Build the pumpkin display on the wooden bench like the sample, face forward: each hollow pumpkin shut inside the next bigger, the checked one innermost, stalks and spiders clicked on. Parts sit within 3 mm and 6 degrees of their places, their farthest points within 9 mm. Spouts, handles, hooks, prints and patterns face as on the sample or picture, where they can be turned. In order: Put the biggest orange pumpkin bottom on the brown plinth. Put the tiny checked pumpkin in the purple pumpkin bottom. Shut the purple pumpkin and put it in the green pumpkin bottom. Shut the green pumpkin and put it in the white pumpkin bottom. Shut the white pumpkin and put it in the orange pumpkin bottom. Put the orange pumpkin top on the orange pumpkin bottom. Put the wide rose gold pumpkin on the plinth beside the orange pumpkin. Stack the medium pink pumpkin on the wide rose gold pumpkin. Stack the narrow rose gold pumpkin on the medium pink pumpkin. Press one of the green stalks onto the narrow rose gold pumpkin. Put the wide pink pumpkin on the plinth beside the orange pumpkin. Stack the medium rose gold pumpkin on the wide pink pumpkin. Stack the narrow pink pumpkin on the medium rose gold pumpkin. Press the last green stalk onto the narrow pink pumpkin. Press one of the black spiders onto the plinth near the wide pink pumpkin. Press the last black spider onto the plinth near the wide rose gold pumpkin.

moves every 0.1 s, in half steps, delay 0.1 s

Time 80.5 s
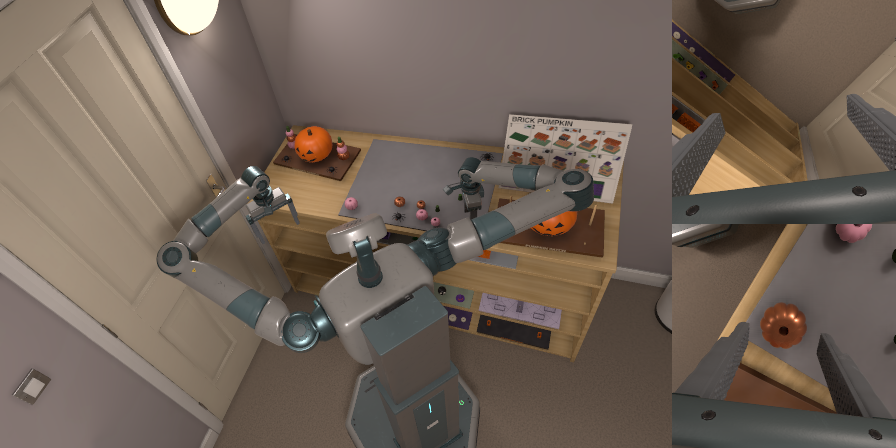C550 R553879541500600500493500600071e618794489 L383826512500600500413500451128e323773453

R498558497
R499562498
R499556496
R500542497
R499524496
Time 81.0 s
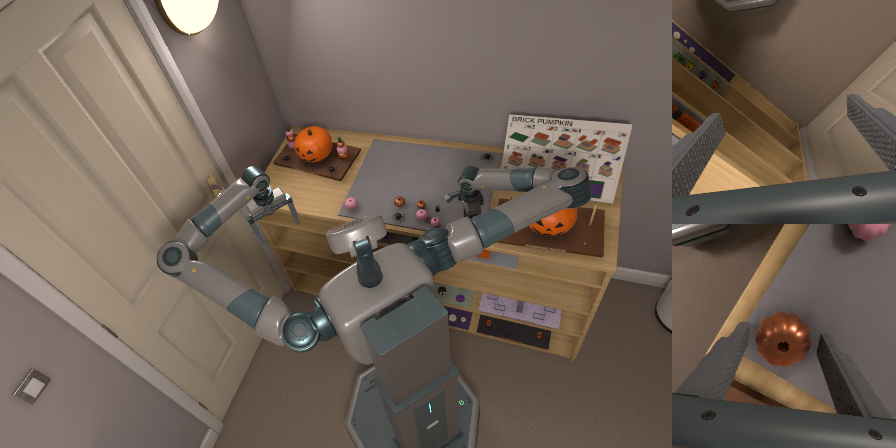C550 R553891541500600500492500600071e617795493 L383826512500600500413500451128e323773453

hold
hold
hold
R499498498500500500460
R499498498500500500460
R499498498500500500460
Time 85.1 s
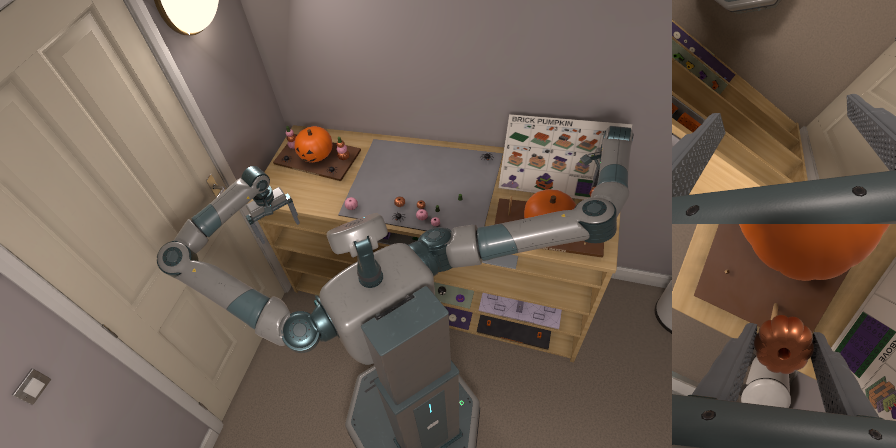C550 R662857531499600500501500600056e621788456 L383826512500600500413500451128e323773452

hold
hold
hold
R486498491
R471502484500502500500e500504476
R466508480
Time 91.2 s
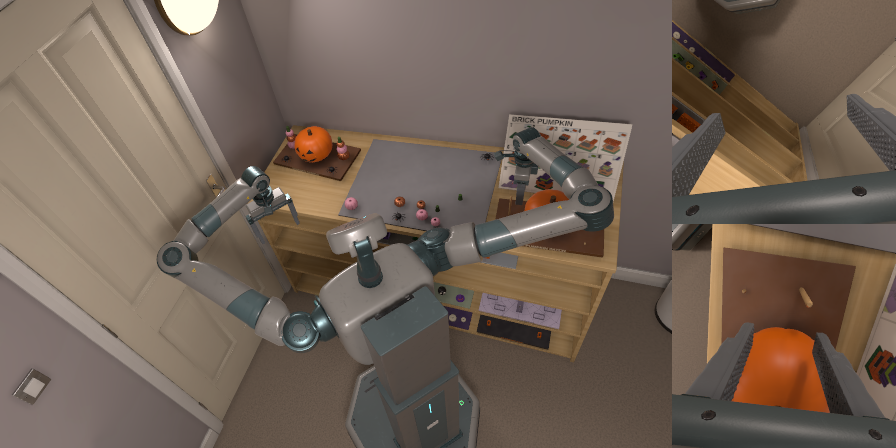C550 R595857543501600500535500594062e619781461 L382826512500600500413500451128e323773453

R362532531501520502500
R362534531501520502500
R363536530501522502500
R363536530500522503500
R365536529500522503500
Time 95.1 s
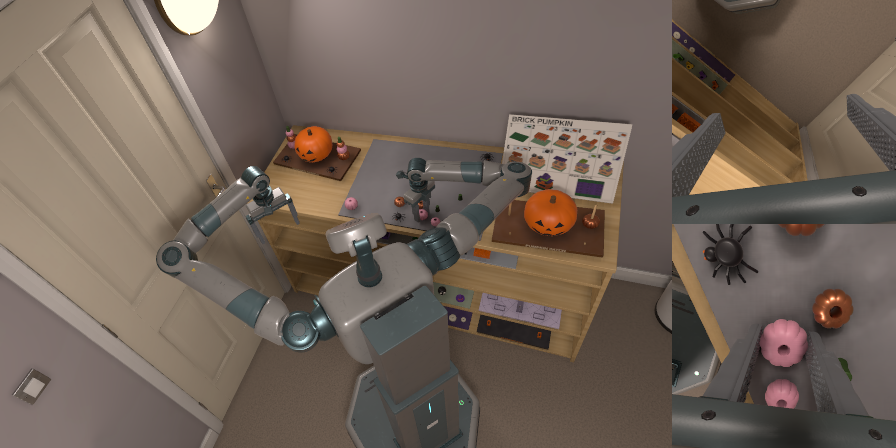C550 R509893564500600500573500568046e590827537 L383826512500600500413500451128e323772453

hold
R500476497
R506454495
R530436491
R558434481500498500500
R588438471
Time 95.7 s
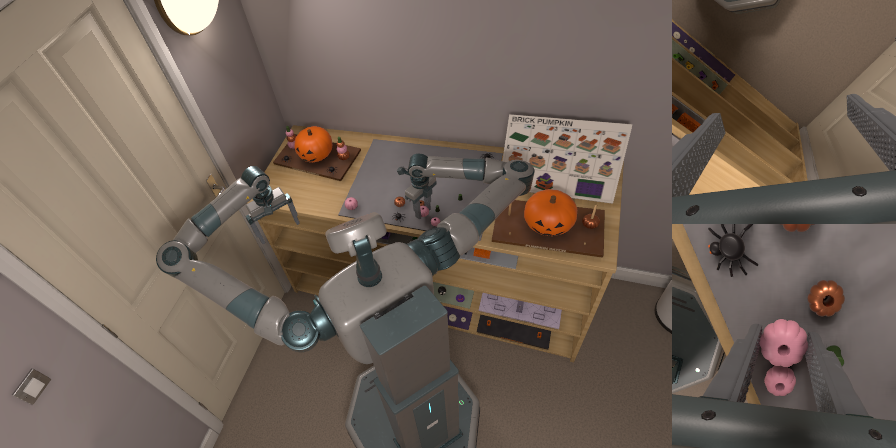C550 R512886563500600500573500568046e591825536 L382826512500600500413500451128e323772453

R606444465500496500500
R619450463500496500500
R622452461500496500500
R623452462499496498500e564404380
R625454461499496498500e551410376
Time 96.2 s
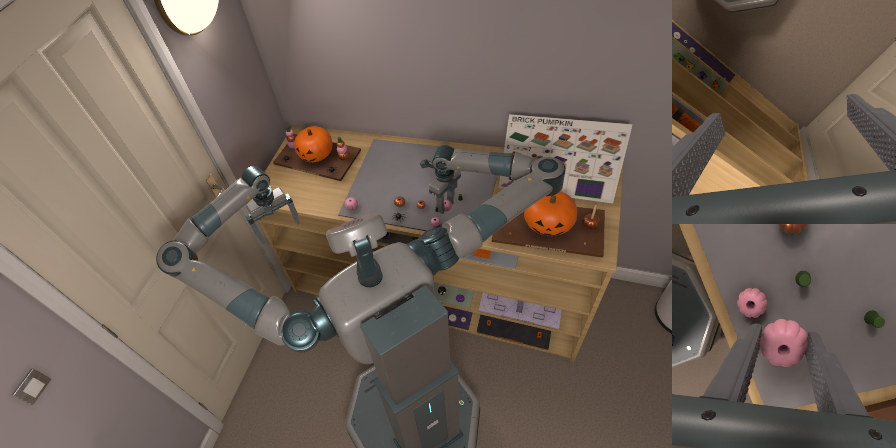C550 R535875556499600500571500570046e608806516 L383826512500600500413500451128e323772452

R625454461499494498500e542418373
R625454461e534422369
R625454461500496500500e525432371
R625454461500496500500
R625454461500496500500
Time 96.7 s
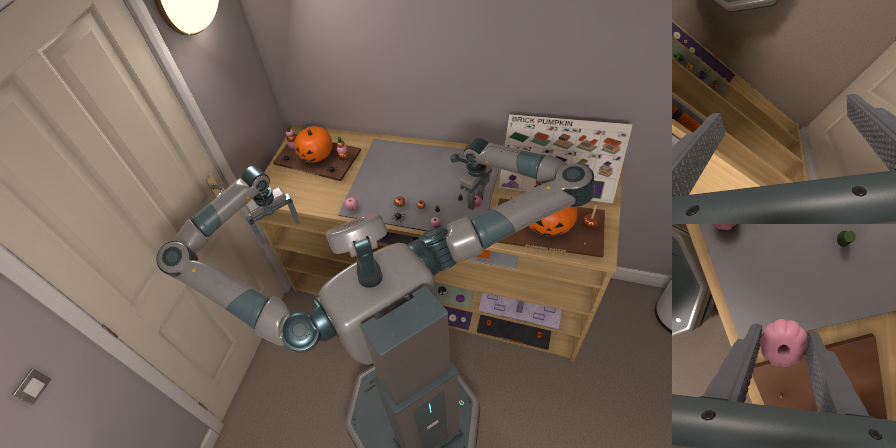C550 R562866549500600500569500572046e617787488 L383826512500600500413500451128e323773452

R625454461500496497500
R624454460500496497500
R624454460500494497500
R624454460e496486416
R625456461500496500500e496494426
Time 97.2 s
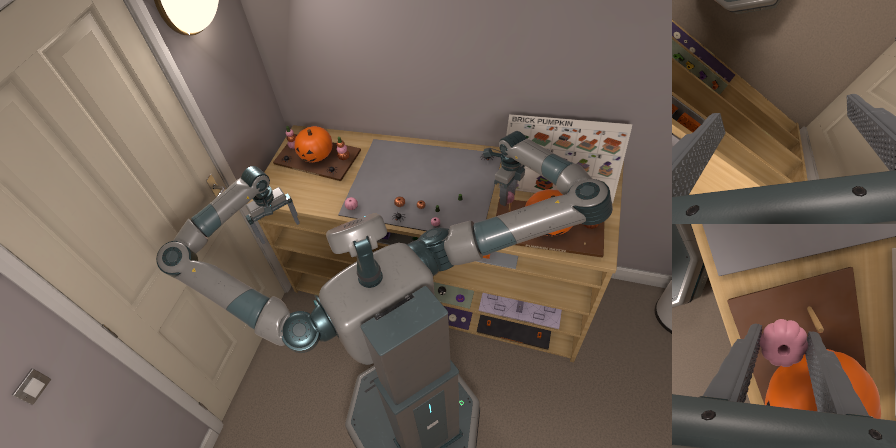C550 R586858542500600500567500575046e619778464 L383826512500600500413500451128e323773453

R627458460500496500500e496498436
R627462460499494498500e496500446
R628468459
R628480459499496498500
R631494459500496497500
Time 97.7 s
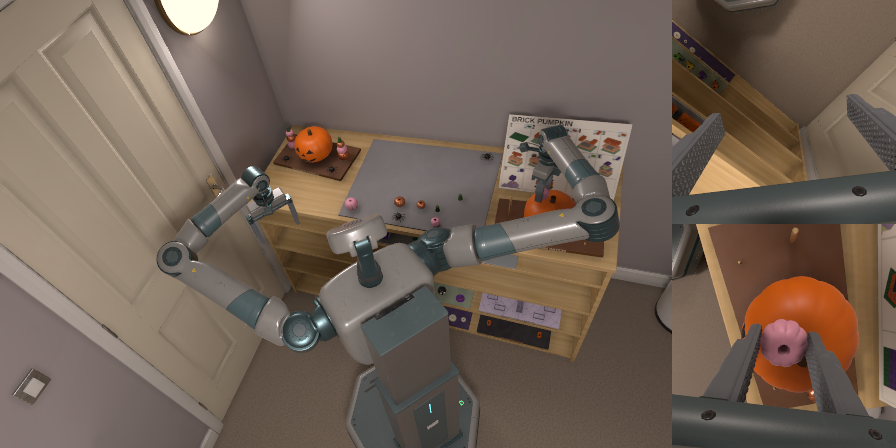C550 R616849534499600500564501577046e618778449 L383826512500600500413500451128e323773453

R631508459500494497500
R629522461
R625532461499496498500
R615538464499496498500
R604536469500496497500e510534507
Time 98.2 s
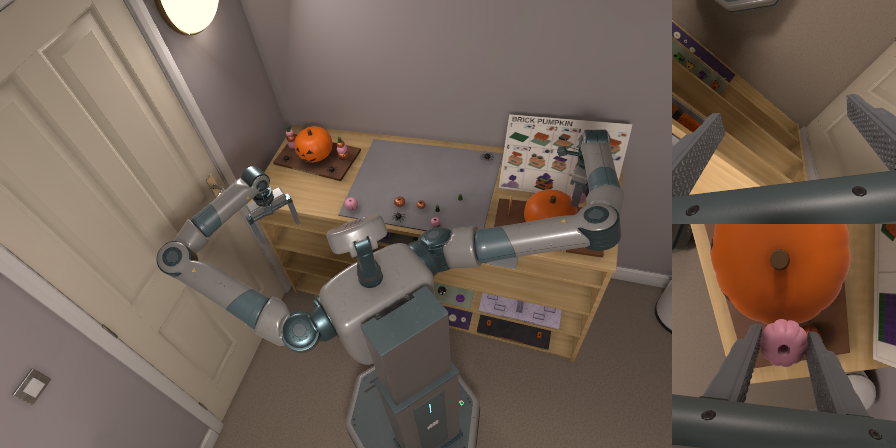C550 R644852526499600500561501579046e618781445 L383826512500600500413500451128e323773453

R581530476500496497500
R559520482
R533510488
hold
hold
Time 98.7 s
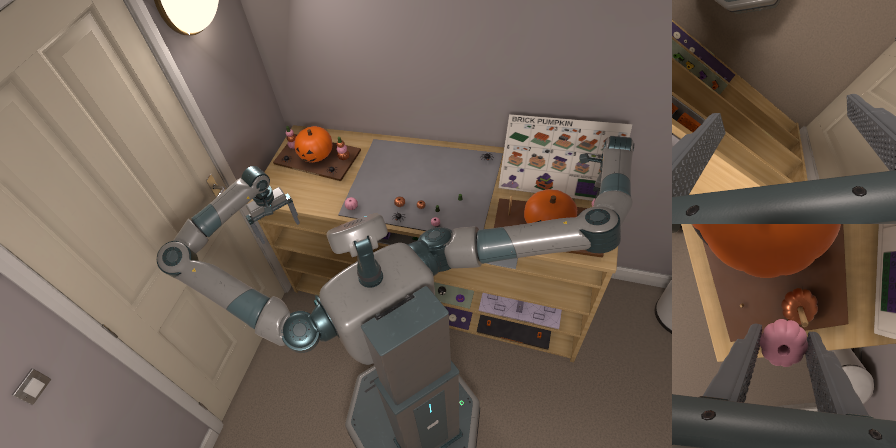C550 R659858522500600500560501580046e620786446 L383826512500600500413500451128e323773453

hold
hold
R501500514
R501502529
R501510536
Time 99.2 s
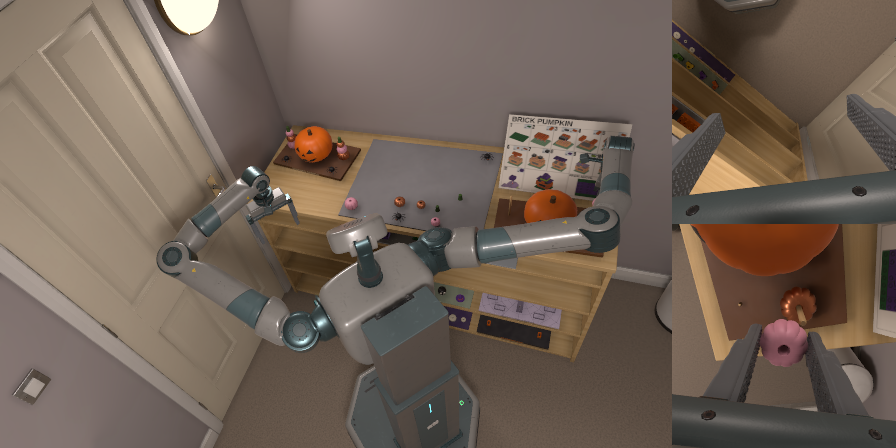C550 R659858523500600500560500580046e620786447 L383826512500600500413500451128e323773453

R502516530
R502522516
R502524506
R500524500
R499520498
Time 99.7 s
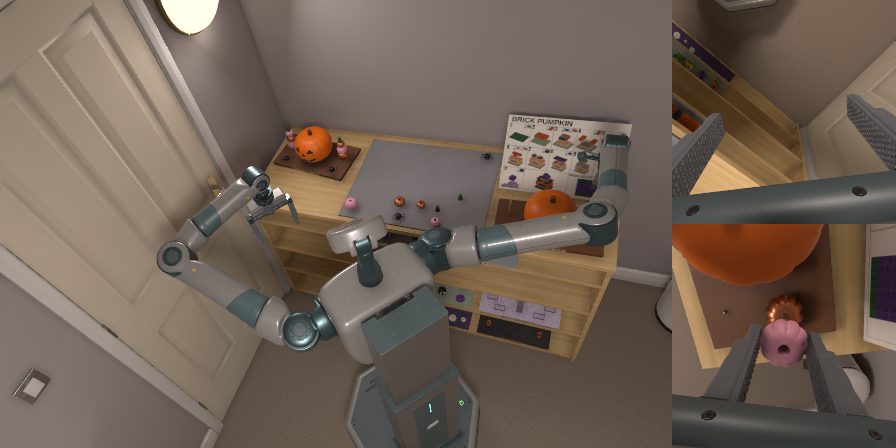C550 R659862528500600500560500580046e621788453 L383826512500600500413500451128e323772453

R499512498
hold
hold
hold
R498522497
R498546497
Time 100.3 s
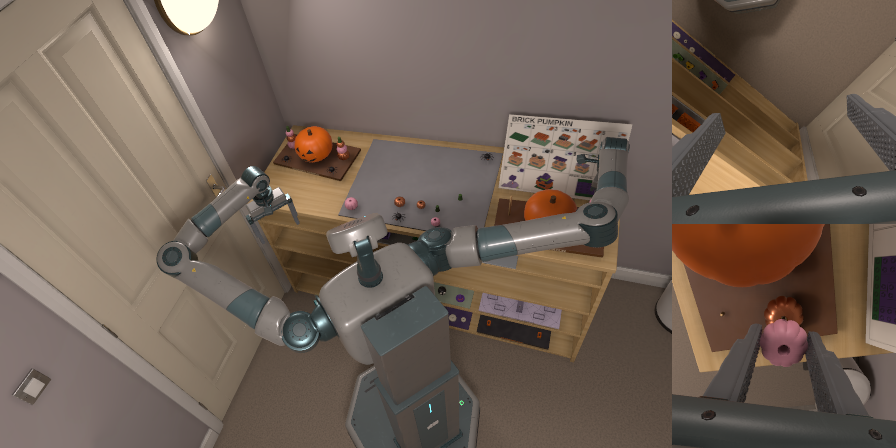C550 R659865528500600500560500580046e621789453 L383826512500600500413500451128e323772453

R499568498e505534504
R499574498e506540505
R499564498
R499546498
R499524498
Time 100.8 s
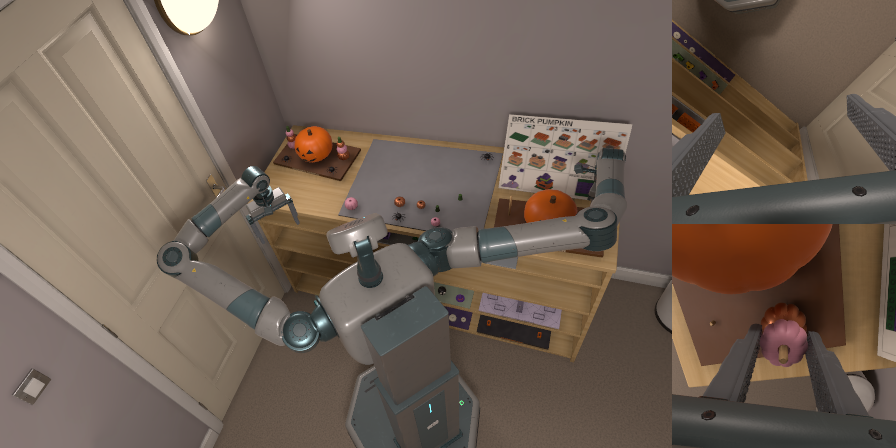C550 R659876528500600500559501580046e622795453 L383826512500600500413500451128e323773453

hold
hold
hold
R499500498500500500512
hold
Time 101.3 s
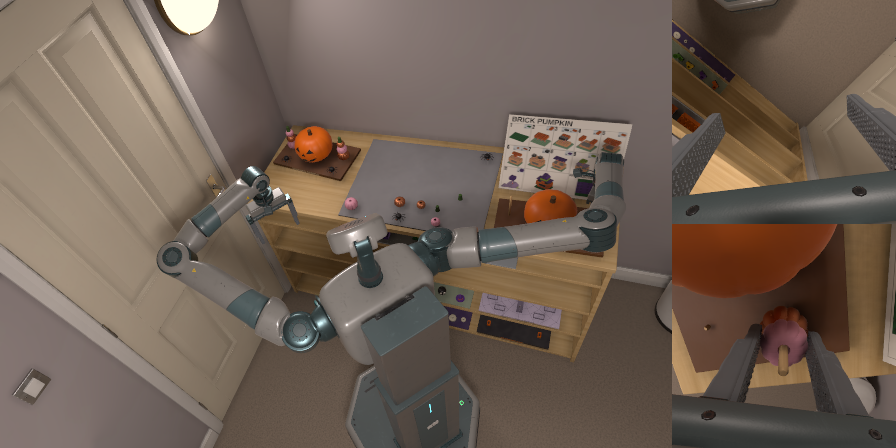C550 R659881528500600500560500580046e622796454 L382826512500600500413500451128e323773453

hold
R499496496
R499496496
hold
hold
